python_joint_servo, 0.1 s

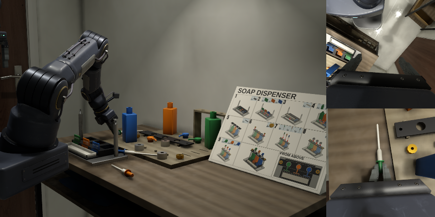R joints -13 72 4 64 -70 46 -89, 678 -86 811, 44 -26 -86, -51 -86 0, 10. L joints -25 -8 -8 110 -21 85 20, 311 231 1123, 0 0 -100, 0 100 0, 110. Torso joints 519. Base. Camera -790 -903 1192, 92 37 -16, 37 -93 0
right.servo_j([-0.227, 1.257, 0.072, 1.123, -1.214, 0.810, -1.546])
right.gripper.move(0.010)
left.servo_j([-0.433, -0.142, -0.145, 1.918, -0.358, 1.475, 0.344])
left.gripper.move(0.110)
torso.move(0.519)
base.move(0.000, 0.000, 0.000)

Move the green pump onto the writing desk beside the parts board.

right.servo_j([-0.227, 1.287, 0.061, 1.103, -1.222, 0.803, -1.530])
right.gripper.move(0.007)
base.move(0.000, 0.000, 0.001)
